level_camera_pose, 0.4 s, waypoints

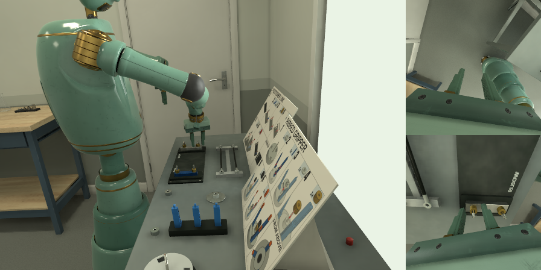R -59 465 1215, -4 98 17, -97 1 -25, 36. L -246 335 1581, 0 100 0, 26 0 -97, 40. Base. Camera 508, -3 33 94, 100 8 0
R485616554496598517403501475036 L439584645500600500526500403040 B500500500

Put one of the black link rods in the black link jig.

R488602552497599514402500480024
